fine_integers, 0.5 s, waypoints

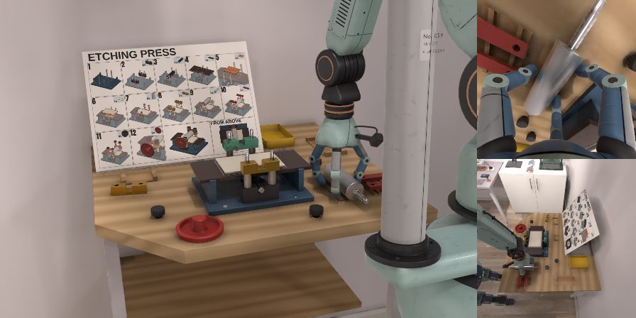R 365 63 19, -4 -1 -100, 3 100 -1, 66, tips 0 -42 147, 36 21 146, -34 20 146. Base. Camera -558 561 482, 89 -27 -36, -30 -95 -2
36524,6288,1883,-465,-31030,146,6640,0,-4236,14679,3601,2064,14626,-3443,1983,14614,0,0,0

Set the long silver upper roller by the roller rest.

36646,6436,4077,-1216,-30922,191,8708,0,-5335,14679,4609,2652,14626,-5118,2874,14667,-14,-9,-1
